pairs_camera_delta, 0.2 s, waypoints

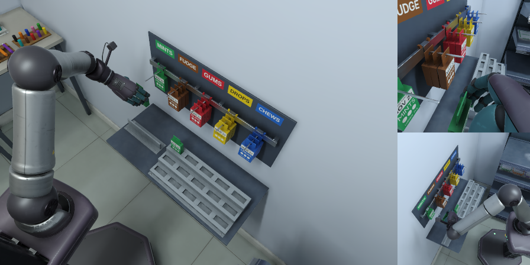R -232 -162 1088, 32 13 94, 77 55 -34, 53, tips 15 13 124, 21 81 125, 4 81 126, -12 76 122, -28 78 109. Base. Camera 1144, 4 -56 -83

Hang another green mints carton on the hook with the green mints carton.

position x=+6 y=-18 z=+6 rotation rx=+0.3 ry=-0.1 rz=-0.1 grip=-16 thumb thumb_x=+1 thumb_y=+10 thumb_z=-1 index index_x=+0 index_y=-6 index_z=+0 middle middle_x=+0 middle_y=-4 middle_z=-1 ring ring_x=+0 ring_y=+0 ring_z=+0 little little_x=+0 little_y=+0 little_z=+0
